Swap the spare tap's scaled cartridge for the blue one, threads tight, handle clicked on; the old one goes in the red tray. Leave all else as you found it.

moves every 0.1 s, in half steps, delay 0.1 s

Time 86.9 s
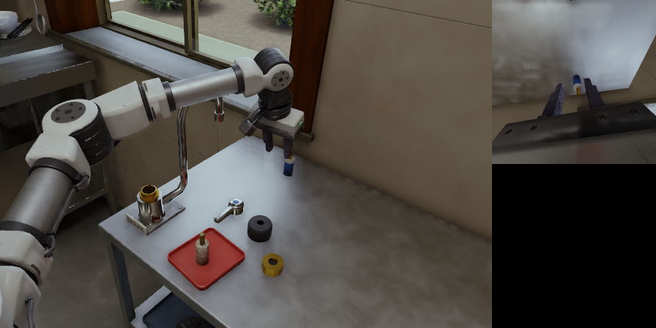C535 R529619440517595526416500555039e443580382

R538510562
R523508536
R509502513
hold
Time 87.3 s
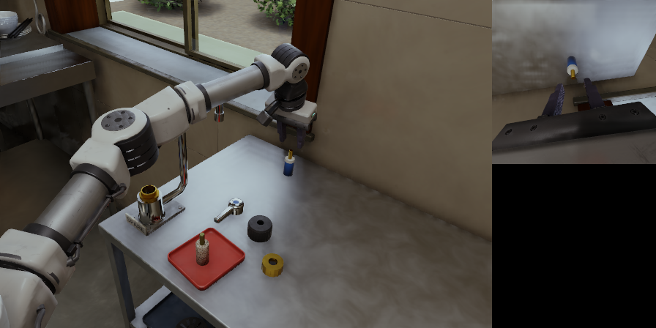C535 R536621450517595526416500555039e455582380

hold
R501522502
R501542502
R501550502
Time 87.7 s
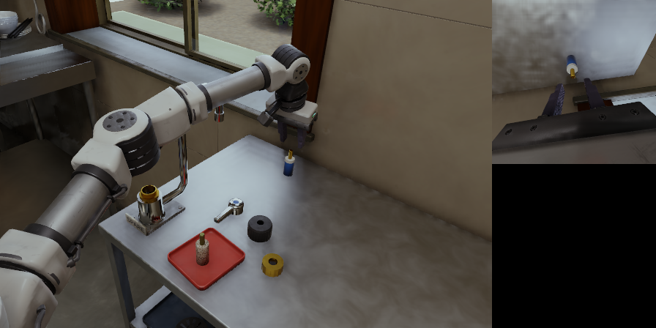C535 R536624451517595526416500555039e455584381

R500544500
R500526500500498500500
hold
hold
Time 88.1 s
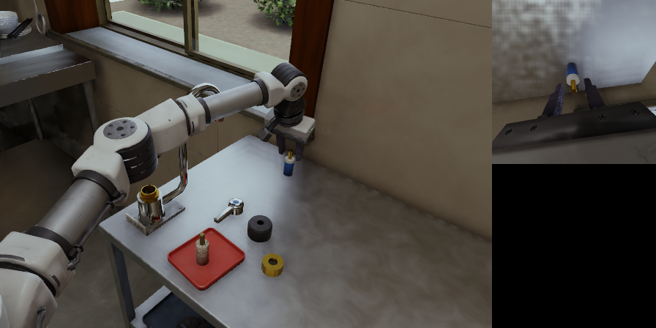C535 R536631451517595527416500554039e454586382

R501500498500500500461
hold
hold
hold
hold
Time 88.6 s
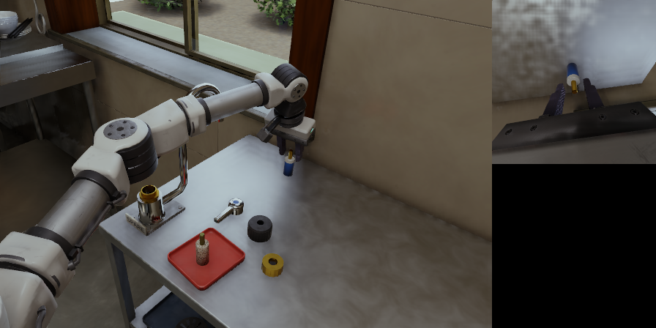C535 R536631451517595527416500554022e454586382

hold
hold
hold
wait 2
R496472499
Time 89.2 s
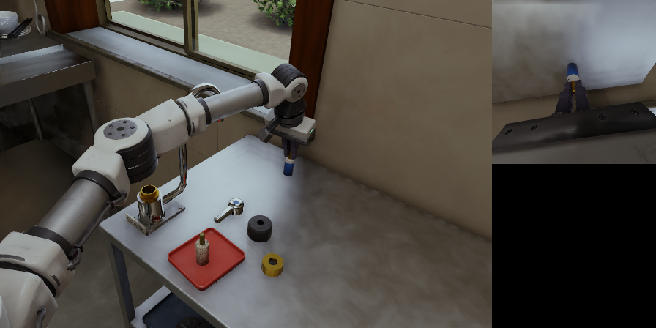C535 R536631451517595527416500554008e454586382

R490444493
R468430476500498500500
R448434459500494500500e425470507
R430446448498490499500
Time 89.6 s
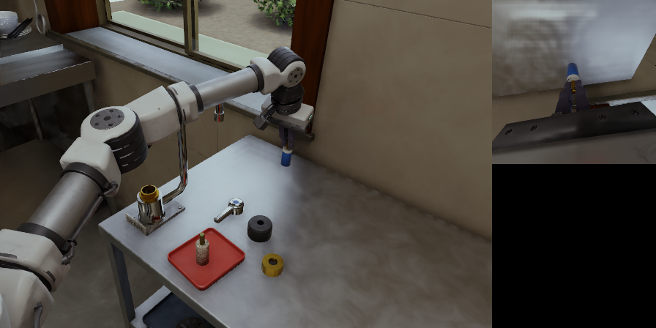C535 R530618446517595527415500553008e445580382

R422458441498488501500
R418468440498486501500
R419472438498486499500
R415476437498486499500
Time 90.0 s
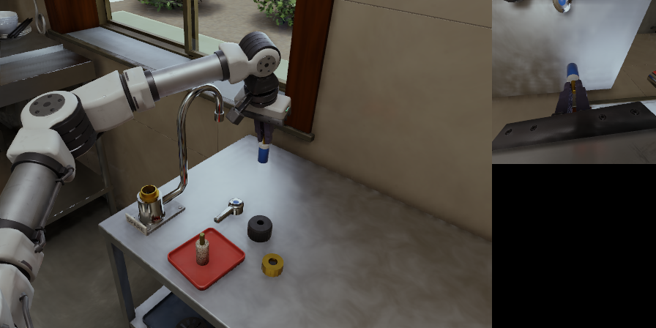C535 R511610432514595529410500543008e423575381

R414476439498486501500
R412480440498486501500
R412484440498486501500
R411484442498486499500
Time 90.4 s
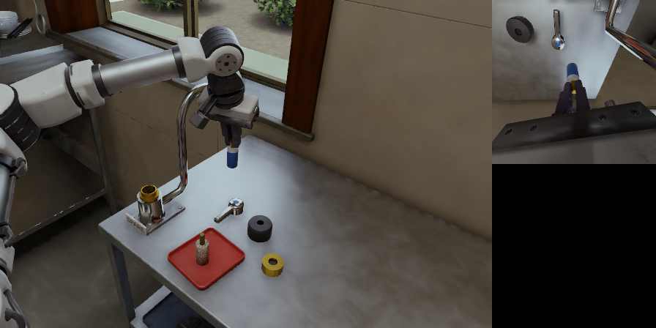C535 R494606421511595529406500535008e404572375

R409486443500486500500e414498459
R405488448500486500500e415504456
R404492452498486499500
R403496456498488499500
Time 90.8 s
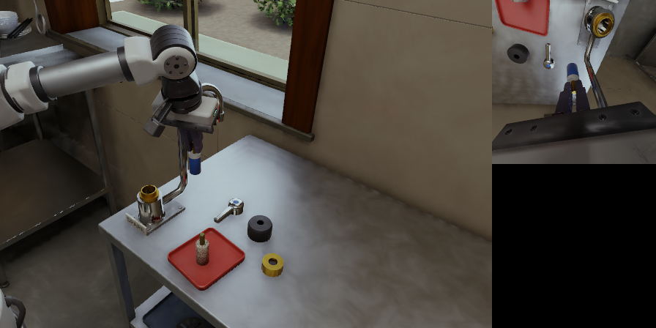C535 R471603409508595531403501524008e385572366

R403502462499488502500
R418514475499492502500
R439524486498494499500
R468518495
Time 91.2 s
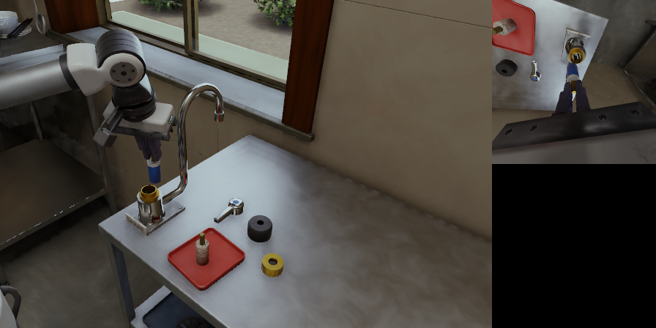C535 R456606404506595531402501519008e371576356

hold
hold
R500500500
R500502500
R500514500
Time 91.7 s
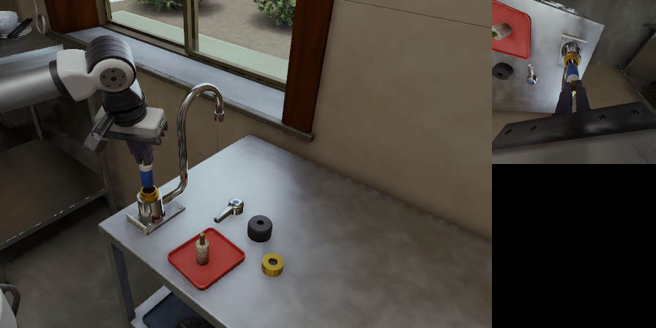C535 R455607404506595531402500519008e370576355

R499524502
R498528501502502501500
R500526500
R501516498500500500500
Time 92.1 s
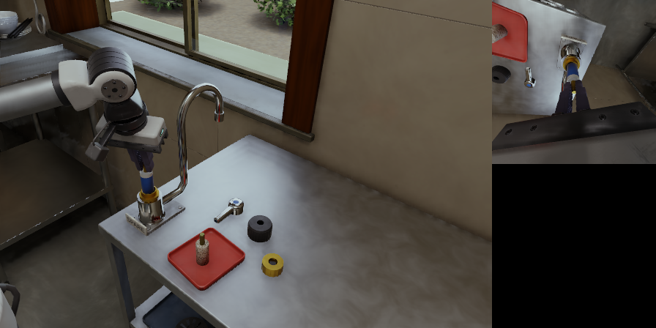C535 R455613404506595531402500519008e369579355

R500506500
hold
hold
R500514500
R500528500
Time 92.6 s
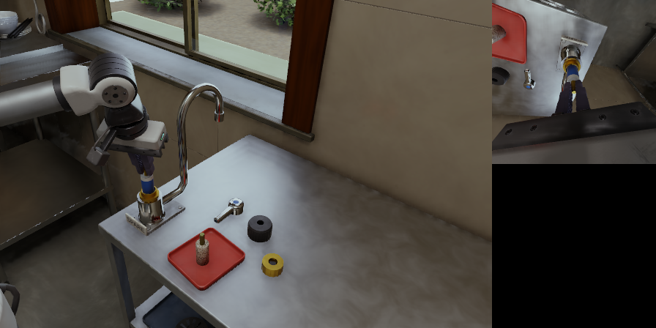C535 R455613404506595531402500519008e369580355

R500532500
R500528500
R500524500
R500518500
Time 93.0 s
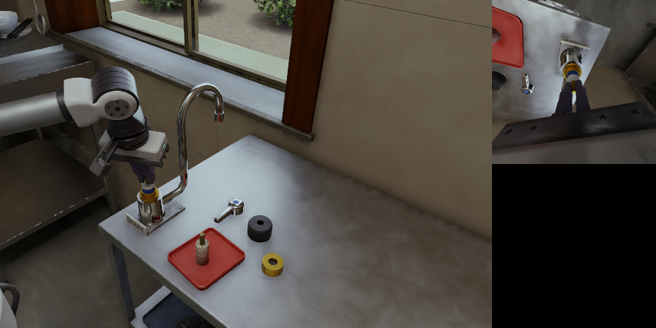C535 R455620404506595531402500519008e368583355

R500510500
hold
hold
R500504500
R500504500499500502528
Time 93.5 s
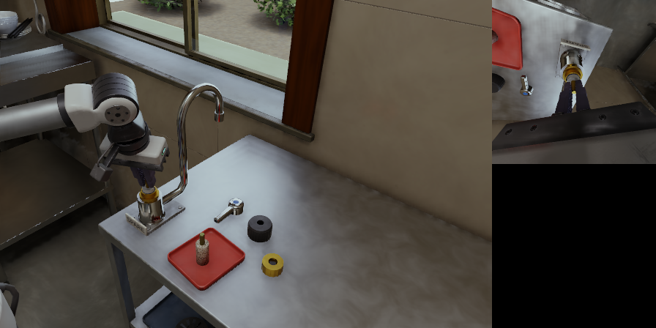C535 R455621404506595531402500519008e368583355

hold
hold
hold
R500500500
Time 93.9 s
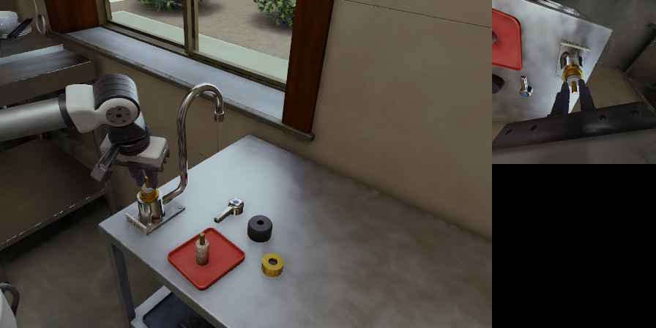C535 R455621404506595531402500519033e368583355

hold
hold
hold
R500474500
R502450499
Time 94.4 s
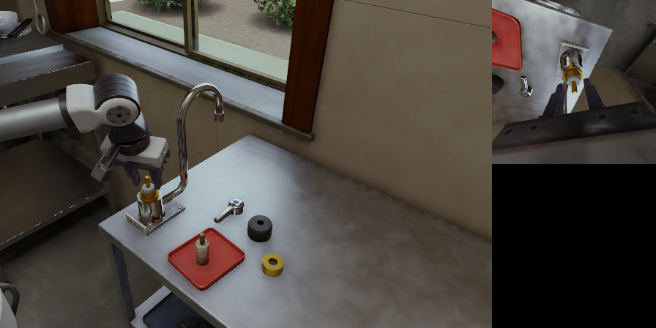C535 R455619404506595531402500519036e369582355

R517452493499494498500
R534470483495488496526
R561490472492476493500
R581504460488464490500
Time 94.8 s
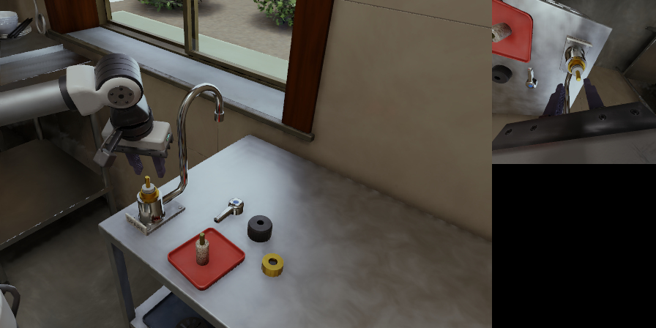C535 R460612402506596529401502513036e374576359

R591516456486454492500
R591520456486452492500
R591524456486450492500
R589528456486450492500
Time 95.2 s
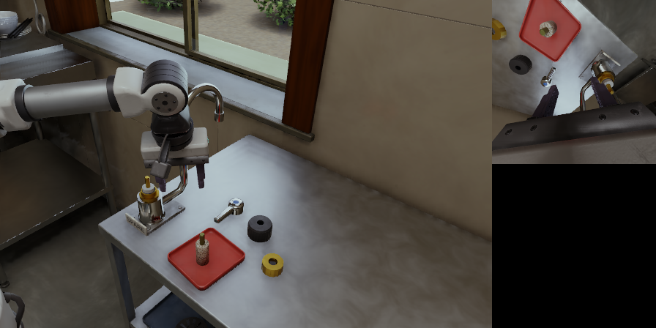C535 R479616392503598521403508479062e391571369

R589530456485450493500
R589532456485450493500
R588534458487450496500
R586536457489450497500
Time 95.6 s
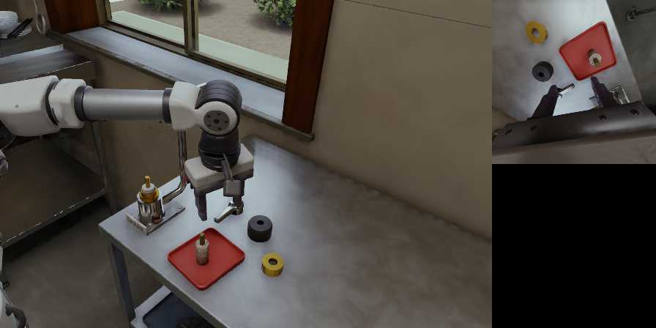C535 R499622382502599511418507444062e409570377

R584540458488450498500
R579544461488454498500
R564546469492468500500
R546540478496480499500
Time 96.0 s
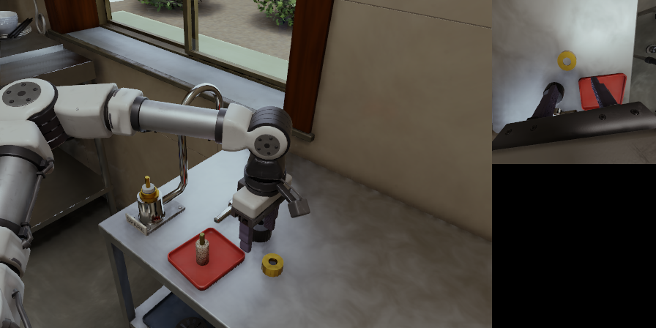C535 R516631373500600502442501419062e427572380

R524524489498490499500
hold
hold
hold
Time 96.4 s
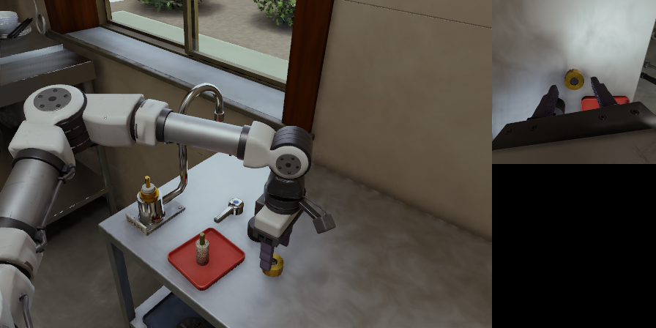C535 R520636371500600500447500415062e430573381

R500500500
hold
R500510500
R500526500
R500538500
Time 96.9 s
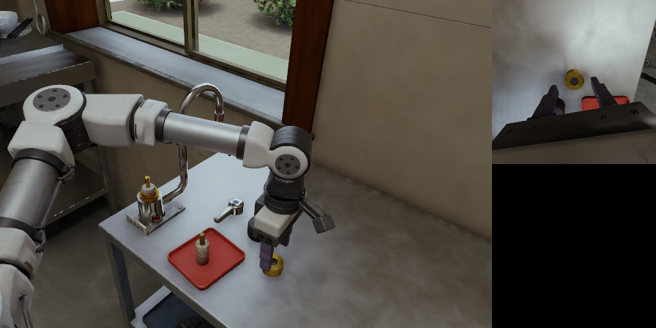C535 R520637371500600500447500415062e430574381

R500538500
R499528498
R500512500
hold
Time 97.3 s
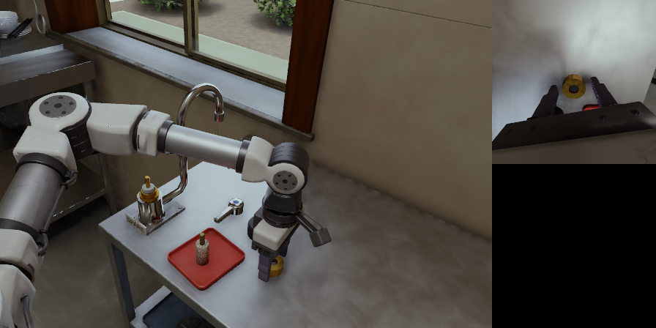C535 R520644371500600500447500415062e431577382

R500500500
R500500500500500500460
R500500500500500500460
R500500500500500500460
hold
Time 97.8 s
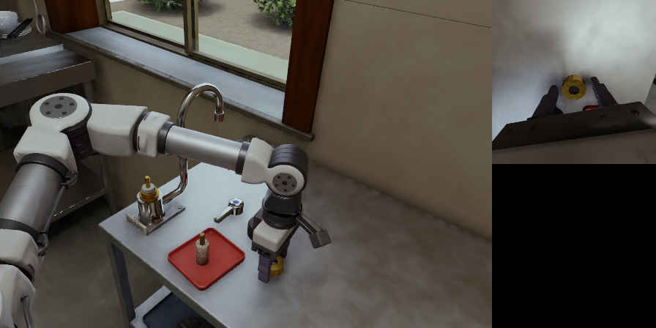C535 R520644371500600500447500415050e431577382

R500500500500500500460
R500500500500500500460
R500500500500500500490
R500500500500500500490
R500500500500500500490
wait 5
R493478504500494500500
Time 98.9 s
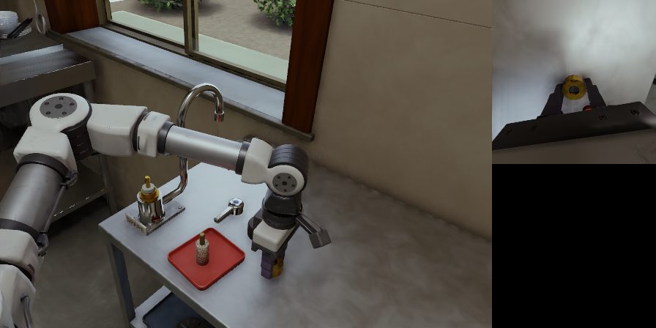C535 R520644371500600500447500415041e431577382

R480456511500484500500
R454446522500472500500
R429446533498462499500
R416446542500454500500
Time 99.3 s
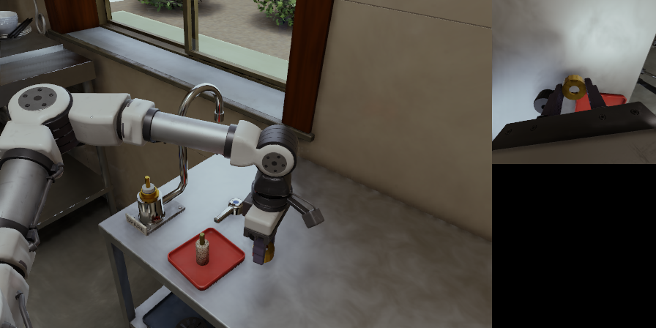C535 R511634375500600500464500407041e420571380

R414448543500450500500
R412452542500450500500
R412454542500450500500e421486466
R409456544499450502500e426512474
